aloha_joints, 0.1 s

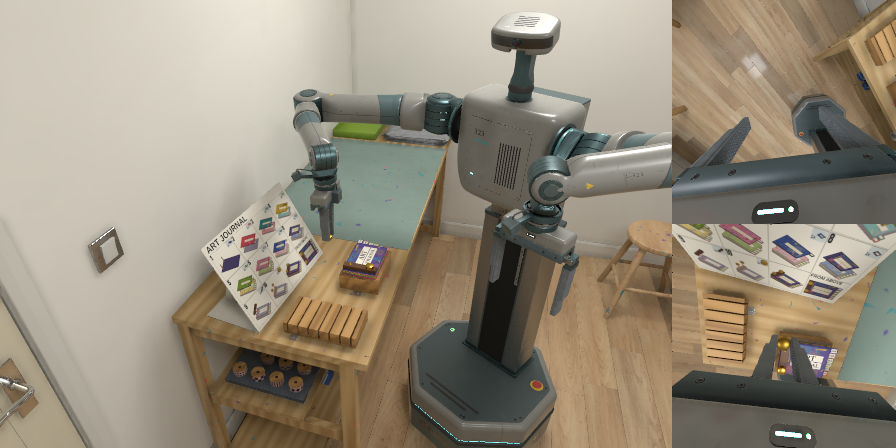R joints 91 60 -96 124 -93 85 -56, 497 -307 200, 0 0 -100, -87 -50 0, 24. L joints 140 53 -134 124 113 -75 57, 473 311 349, 0 0 -100, 0 -100 0, 128. Torso joints 772. Base. Camera 1230 640 1013, -53 -65 -55, -76 65 -4
[2.452, 0.930, -2.343, 2.169, 1.976, -1.306, 0.987, 1.00, 1.589, 1.043, -1.675, 2.156, -1.620, 1.492, -0.981, 0.19, 0.772, 0.000, 0.000, 0.000]

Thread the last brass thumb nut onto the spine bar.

[2.451, 0.930, -2.343, 2.168, 1.976, -1.306, 0.986, 1.00, 1.572, 1.042, -1.682, 2.153, -1.639, 1.478, -0.981, 0.13, 0.772, 0.000, 0.000, 0.000]
